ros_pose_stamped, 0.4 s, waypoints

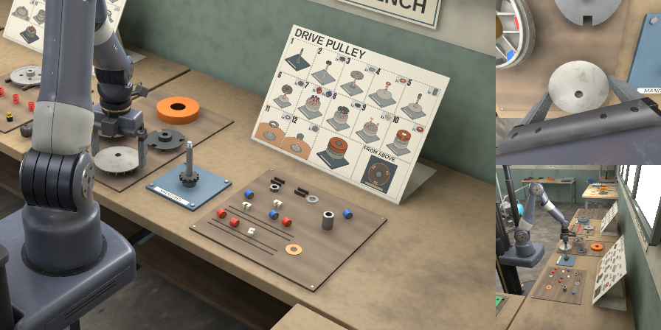R 362 159 29, 0 -1 -100, 32 -95 0, 109. Base. Camera -681 -969 1000, 68 49 -54, 61 -79 5
pose: {position: {x: 0.3620, y: 0.1592, z: 0.0287}, orientation: {x: 0.987, y: 0.160, z: -0.002, w: 0.002}}
gripper: {position: 0.1092}
base: {forward: 0.0000, left: 0.0000, turn_left: 0.000}

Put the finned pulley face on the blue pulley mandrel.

pose: {position: {x: 0.3623, y: 0.1597, z: 0.0438}, orientation: {x: 0.987, y: 0.160, z: -0.002, w: 0.002}}
gripper: {position: 0.1000}
base: {forward: 0.0000, left: -0.0001, turn_left: 0.000}
